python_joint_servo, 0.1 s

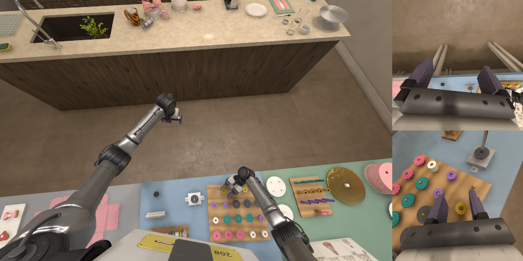R joints 1 23 -37 67 73 -89 48, 197 -177 85, -64 54 -55, 64 77 0, 45. L joints 32 21 -38 79 34 -94 30, 543 201 272, 0 0 -100, 0 -100 0, 94. Torso joints 679. Base. Camera 215 8 1002, 36 5 -93, 15 -99 0
right.servo_j([0.023, 0.406, -0.641, 1.167, 1.269, -1.556, 0.846])
right.gripper.move(0.045)
left.servo_j([0.557, 0.359, -0.658, 1.373, 0.595, -1.646, 0.517])
left.gripper.move(0.094)
torso.move(0.679)
base.move(0.000, 0.000, 0.000)

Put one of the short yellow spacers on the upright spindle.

right.servo_j([0.034, 0.394, -0.645, 1.127, 1.262, -1.547, 0.822])
left.servo_j([0.557, 0.358, -0.658, 1.373, 0.595, -1.646, 0.517])
